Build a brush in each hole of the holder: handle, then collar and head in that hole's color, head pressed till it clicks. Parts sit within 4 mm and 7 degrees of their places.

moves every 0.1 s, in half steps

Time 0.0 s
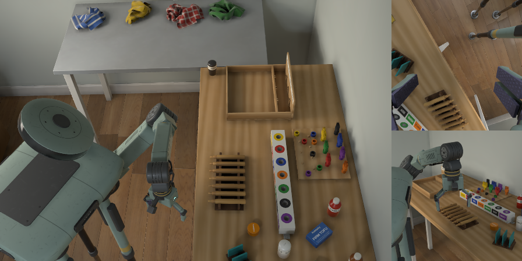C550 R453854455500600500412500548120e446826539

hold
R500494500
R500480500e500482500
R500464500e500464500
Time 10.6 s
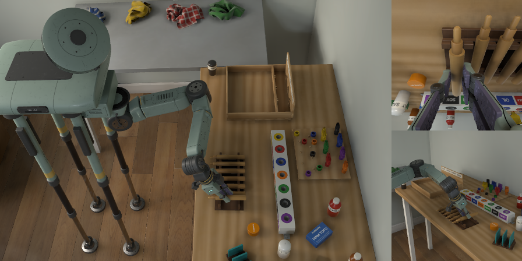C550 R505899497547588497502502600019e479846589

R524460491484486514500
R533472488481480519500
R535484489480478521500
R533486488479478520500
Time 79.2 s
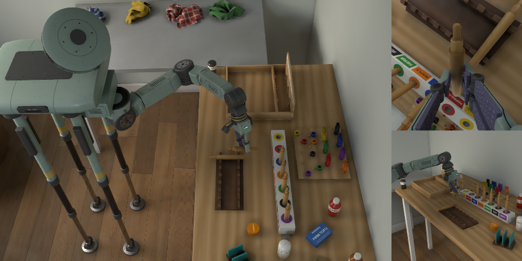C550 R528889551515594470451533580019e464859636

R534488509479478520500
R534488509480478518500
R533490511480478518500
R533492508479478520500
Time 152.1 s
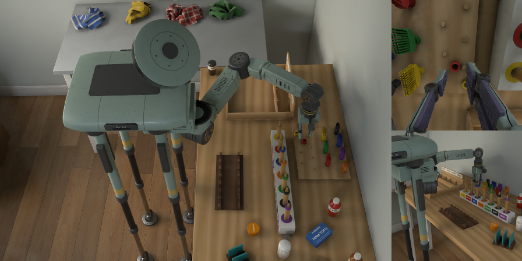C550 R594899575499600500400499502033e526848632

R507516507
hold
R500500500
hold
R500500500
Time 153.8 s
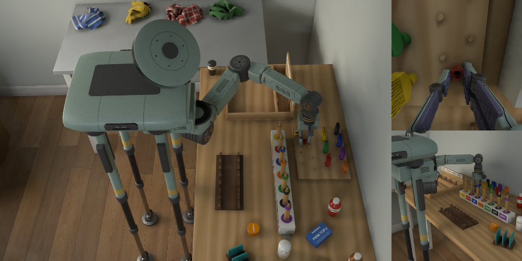C550 R595910575500600500400500502022e526853633

R500474500
R500450500
R500426500
R500408500
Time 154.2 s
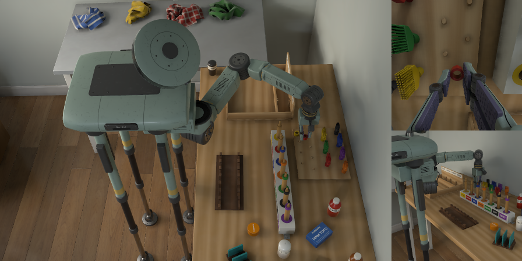C550 R595900575500600500400500502022e525848632

R498398499
R491394495
R481400488
R456418476
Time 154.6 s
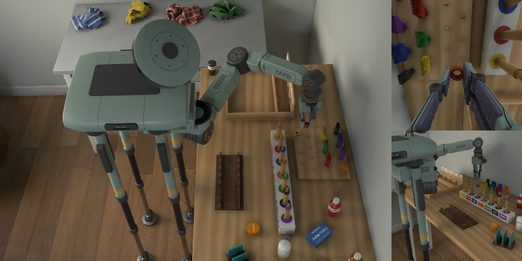C550 R593877574500600500400500502022e524837629

R433440464
R417466456
R410488452
R413500454
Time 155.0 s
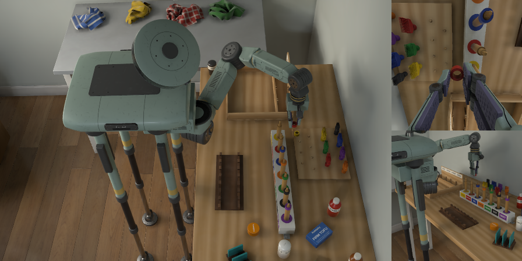C550 R576868565501600501400501502022e518831630

R427504462
R452510475
R477516488
R493514496
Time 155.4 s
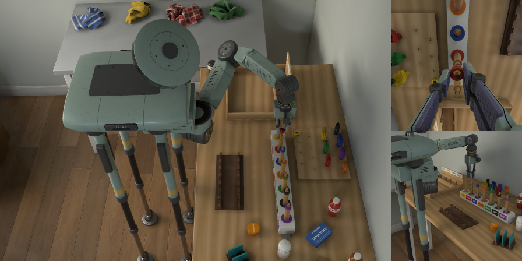C550 R565870559500600500400500502022e516830631

hold
hold
hold
R500502500
R500504500
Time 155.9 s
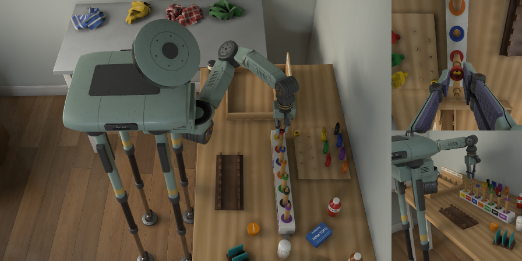C550 R565871559500600500400500502022e516830632

R502508501
R502510501
R500510500
R500510500
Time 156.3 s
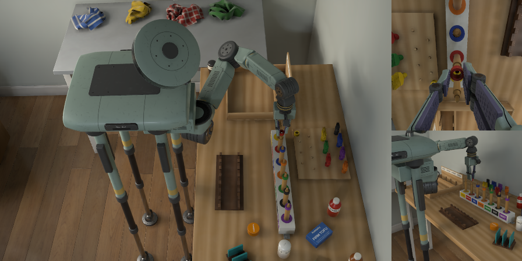C550 R565873559500600500400500502022e516831632

R500510500
R500510500
R500510500
R500510500
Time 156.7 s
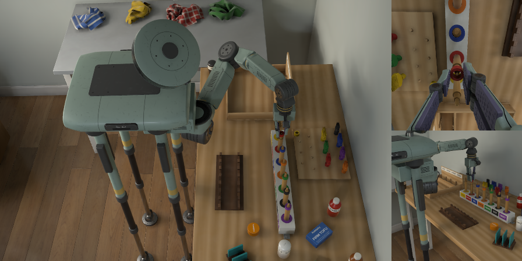C550 R565875559500600500400500502022e516832632

R500510500
R500510500
R500510500
R500510500
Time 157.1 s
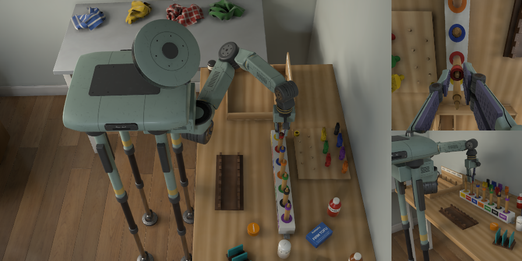C550 R565877559500600500400500502022e516833633

R500508500
R500508500
R500510500
R500510500
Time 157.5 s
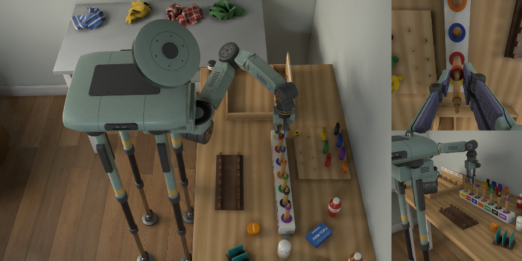C550 R565879559500600500400500502022e516834633

R500500500
hold
hold
hold
hold
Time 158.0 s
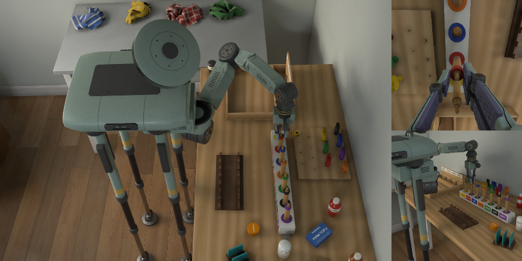C550 R565879559500600500400500502022e516834633

hold
R500500500500500500511
hold
hold
hold
